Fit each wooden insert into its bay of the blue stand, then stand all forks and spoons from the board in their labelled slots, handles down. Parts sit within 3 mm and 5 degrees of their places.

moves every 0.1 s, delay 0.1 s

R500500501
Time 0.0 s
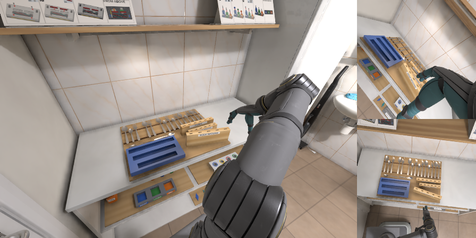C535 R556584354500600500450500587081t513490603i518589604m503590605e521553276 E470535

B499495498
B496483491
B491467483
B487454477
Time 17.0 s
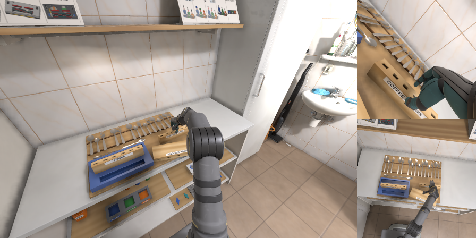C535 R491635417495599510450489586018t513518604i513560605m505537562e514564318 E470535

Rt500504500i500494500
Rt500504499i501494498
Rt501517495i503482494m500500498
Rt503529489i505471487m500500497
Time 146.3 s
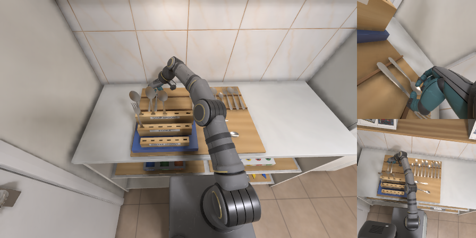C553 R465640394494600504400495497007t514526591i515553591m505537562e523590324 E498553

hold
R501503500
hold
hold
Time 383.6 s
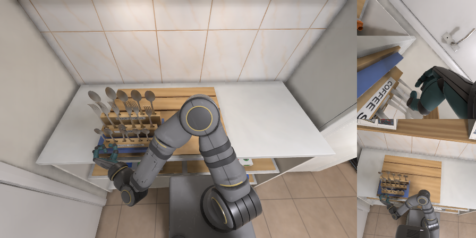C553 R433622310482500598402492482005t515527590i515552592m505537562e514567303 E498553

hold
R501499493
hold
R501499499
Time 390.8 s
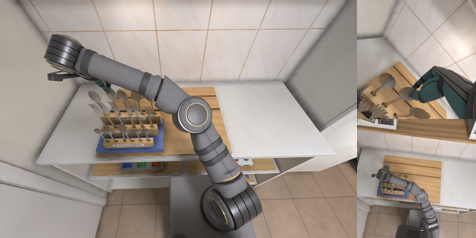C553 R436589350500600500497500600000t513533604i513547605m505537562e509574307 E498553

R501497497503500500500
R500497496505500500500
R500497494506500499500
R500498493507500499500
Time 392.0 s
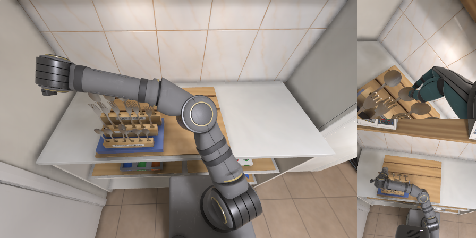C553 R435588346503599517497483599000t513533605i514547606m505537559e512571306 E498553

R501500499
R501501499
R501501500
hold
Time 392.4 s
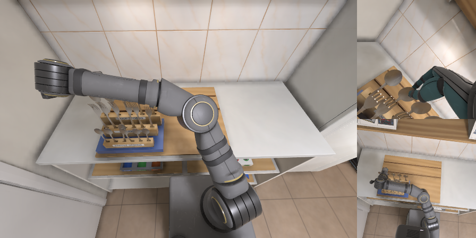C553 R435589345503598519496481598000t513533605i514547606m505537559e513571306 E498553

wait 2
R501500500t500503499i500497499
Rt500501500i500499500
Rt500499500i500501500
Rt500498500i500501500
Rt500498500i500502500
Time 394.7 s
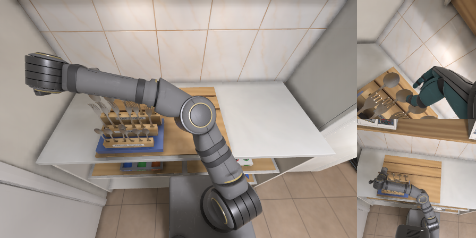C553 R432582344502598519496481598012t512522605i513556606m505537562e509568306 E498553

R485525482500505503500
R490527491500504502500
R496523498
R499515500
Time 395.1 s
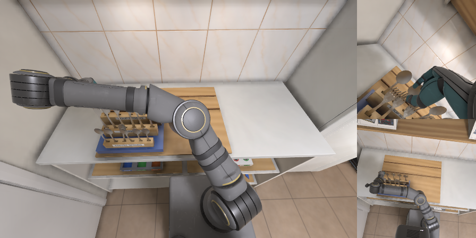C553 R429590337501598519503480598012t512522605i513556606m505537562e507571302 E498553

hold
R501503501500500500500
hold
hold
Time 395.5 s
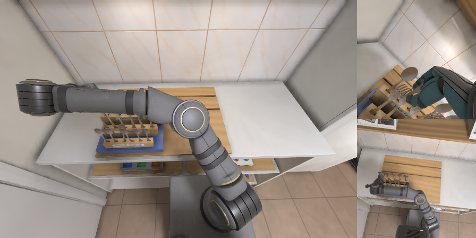C553 R429594337500598519504481598012t512522605i513556606m505537562e507572303 E498553

hold
R503498499t500504500i500496500
R504498497t500506500i500493500
R504498497t500506500
Rt500506500i501493500
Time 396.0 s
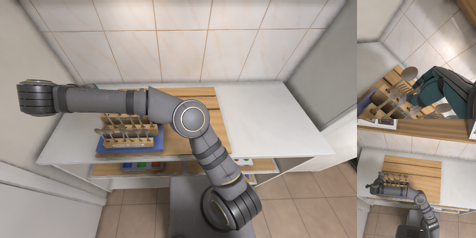C553 R429594336501598520503480598007t513525605i513553606m505537562e507571303 E498553

Rt500506500i501493500
Rt500505500i501493499
Rt500506500
Rt500502499
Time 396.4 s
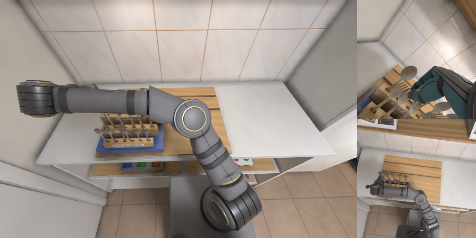C553 R430593336501598520504480598000t513531605i514545606m505537562e508571303 E498553

Rt500504498i500496499m500500499
Rm500500498
Ri501496499
Rm500500498
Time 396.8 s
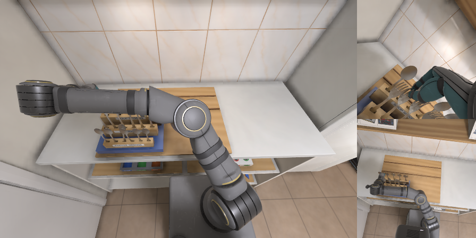C553 R430593336501598520503480598000t512532605i514545606m505537561e508571303 E498553

hold
hold
R502498500501500501500
R502498499
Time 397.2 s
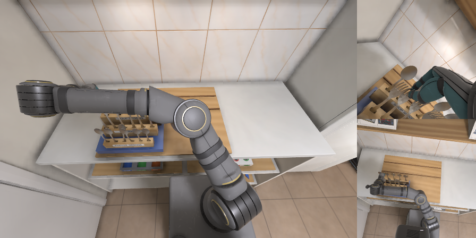C553 R430593336501598520503480598000t512532604i514544606m505537559e508571303 E498553

R504497498503500502500
R505497497504500502500
R506497496505500503500
R507497495506500504500
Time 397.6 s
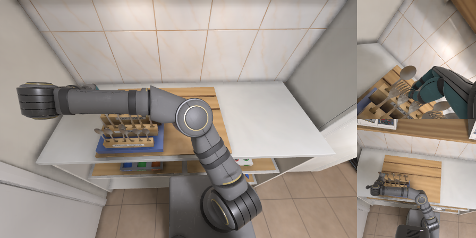C553 R430593335499598522504478598000t512532604i514544606m505537559e509570303 E498553

R507498494506499504500
R507499494506499504500
R507499495506499504500
R506499495505500504500t501503499
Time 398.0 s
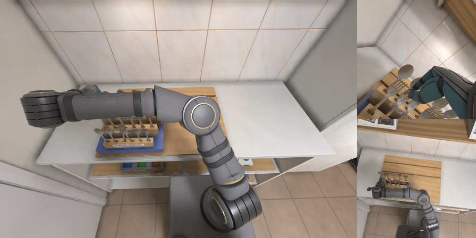C553 R432592334495596528504472596000t512532604i514544606m505537559e513568303 E498553

R506500496504500503500
R505500497504500502500
R504500498
R503500498502500501500
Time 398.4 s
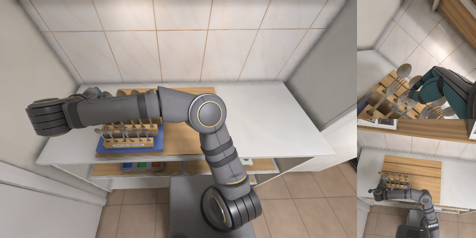C553 R433593333492594533505467594000t513531604i514544606m505537559e516566303 E498553

R502501499501500501500
hold
R502501500
R501501501
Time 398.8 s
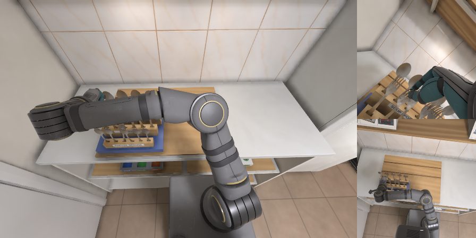C553 R434593332491593535505466594000t513531604i514544606m505537559e517566303 E498553

hold
R501500501
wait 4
R502500501
hold
hold
hold
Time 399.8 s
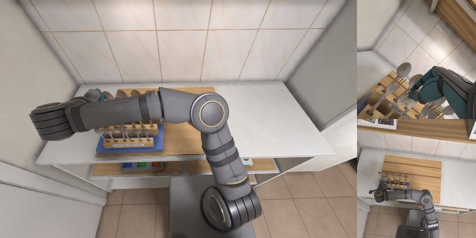C553 R434593332491593535505466594000t513531604i514544606m505537559e517566304 E498553

Ri500498499
Rt500501500i500499500
Rt500499500i500501500
Rt500499500
Rt500498500i500503501
Rt500498500i499504501
Rt500494500i498512501
Rt500493500i498511499m500500502
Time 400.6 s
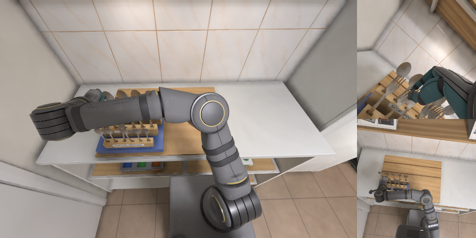C553 R434593332491593535505466594000t512528605i514546606m505537559e517566304 E498553

Rt500496500i499508499
Rt500499500i500503498m500500502
hold
Rt500501500m500500501
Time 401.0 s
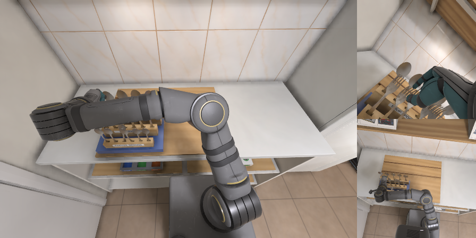C553 R434593332491593535505466594009t512524605i513554605m505537561e517566304 E498553

hold
hold
R502496499t501498500i500503500
R502491497
R503484495t500498500i500502500
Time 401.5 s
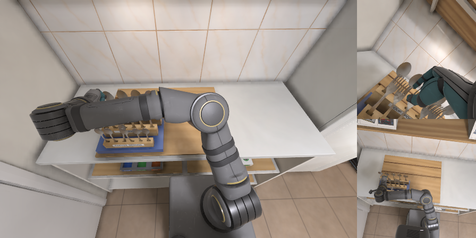C553 R434593332491593535505466594009t512524605i513555605m505537562e517566304 E498553

R501480493
R488482496498501496500e481498486
R474488501496501493500e461509483
R468501506495501491500
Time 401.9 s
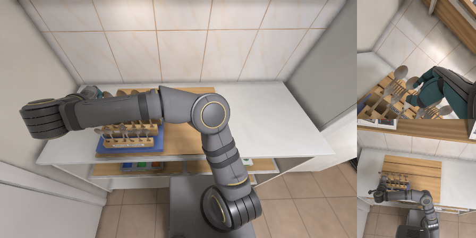C553 R434588331491594534505466594012t513522605i513556605m505537562e516565302 E498553

R470512509496501492500
R482517510
R491517508499500497500
R497512505
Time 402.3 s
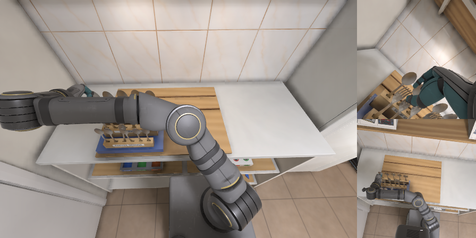C553 R425590332500595530504470595012t513522605i513556605m505537562e503570298 E498553

hold
hold
hold
hold
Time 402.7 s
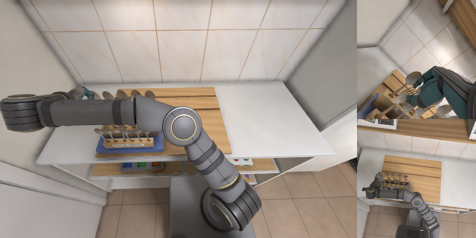C553 R424593333501595530503470595012t513522605i513556605m505537562e502571298 E498553

Rt500504500i500498500
R501499501t500506500i500496500
Rt500506500i500496500
Rt500506500i500495500
Rt500505500i500495500
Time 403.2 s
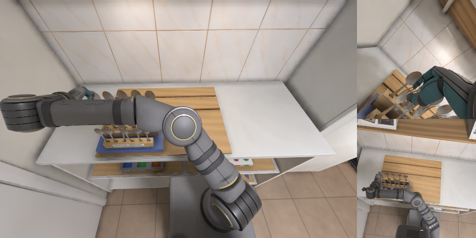C553 R424593334501595530503470595006t513527605i513553605m505537562e502571298 E498553

Rt500505500i500495500
Rt500505500i501495500
Rt500506500i501495500
Ri501495500
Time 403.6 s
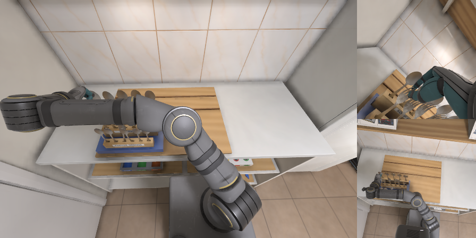C553 R424593334501595530503470595000t513532605i513548606m505537562e502571298 E498553

Rt500503499i500497499
Rt500503498i500496498m500500498
Ri500497498
Ri500499499m500500498
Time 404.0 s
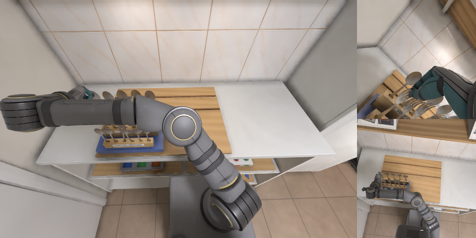C553 R424593334501595530503470595000t513533605i514545606m505537562e502571298 E498553

Ri500500499m500500498
hold
hold
R501499500
R501498500501500500500
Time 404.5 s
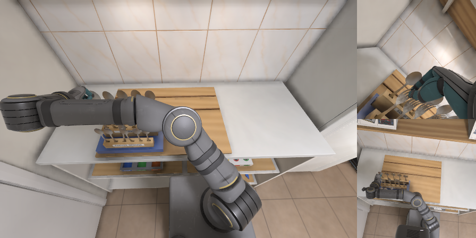C553 R424593334501595530503470595000t512532605i514545606m505537559e502571298 E498553

R501497499502500500500
R501497498503500500500
R502498497504500501500
R502498496505500501500
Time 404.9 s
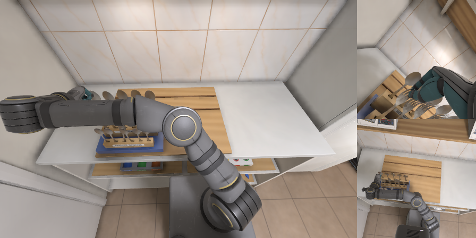C553 R424593333501595532503468595000t512532605i514544606m505537559e502571298 E498553

R502499496505500500500
R501499496505500500500
R501500497505500500500
R501500497504500500500
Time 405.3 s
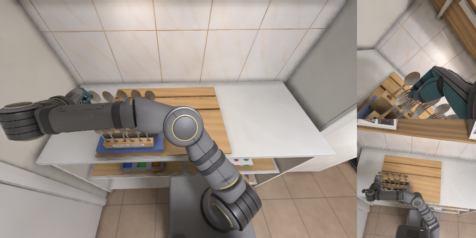C553 R424592332501593537503463593000t512532605i514544606m505537559e503570297 E498553

R502500498504500500500
R501500498
R501500499502500500500
R501501499t502505499i500500499
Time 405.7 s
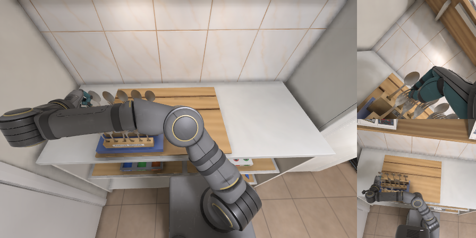C553 R424593331501592540503460591000t512532605i514544606m505537559e503570297 E498553

R501501499501500500500
hold
R501501500
hold
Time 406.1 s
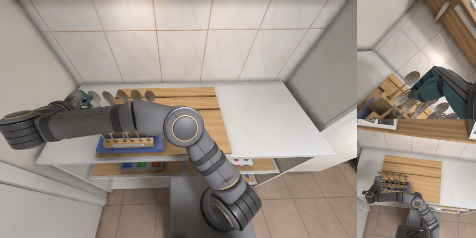C553 R424593331501591541503459591000t513532605i514544606m505537559e503570297 E498553

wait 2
Rt500502499
Rt500499500
Ri500501500
Rt500499500i499502501
Rt500498500i499504501
Rt500497500i499505501
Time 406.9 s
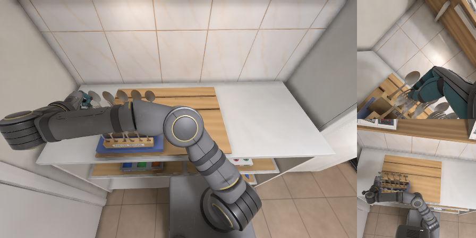C553 R424593331501591541503459591000t513530605i514545606m505537559e503570297 E498553

Rt500493500i499509500m500500501
Ri499508499m500500502
Rt500497499i500506499m500500503
Ri500502499m500500502
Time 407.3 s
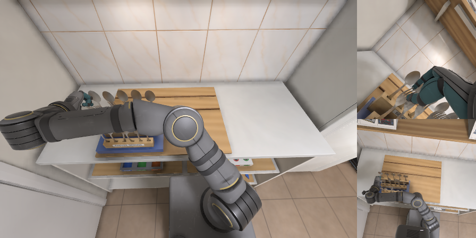C553 R424593331501591541503459591008t513524605i513553606m505537560e503570297 E498553

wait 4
R501496499t500497500i500503500
R501492497
R501485494
R502481492t500499500
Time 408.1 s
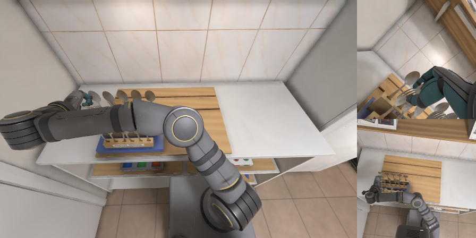C553 R424593331501591541503459591011t513523604i513555605m505537562e503570297 E498553

R508483495495500500500
R515491499491500500500e513489498
R518502504489500500500e517489503
R516511508490500500500
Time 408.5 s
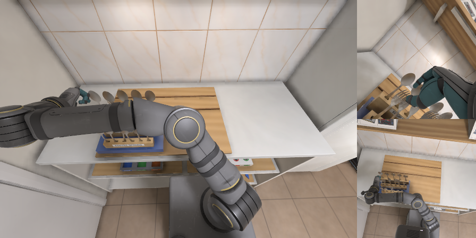C553 R425588329501592538503462592012t513522604i513556605m505537562e504568295 E498553

R511515508
R506516507
R503511504
hold
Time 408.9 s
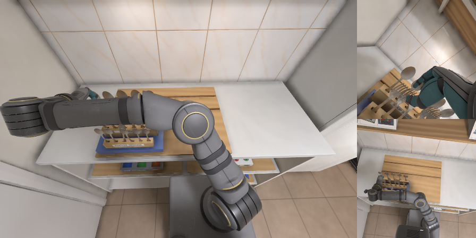C553 R429592330501595530503470595012t513522604i513556605m506537562e508566297 E498553

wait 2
R501500501
hold
Rt500503500i500498500
R502499504t500505500i500496500
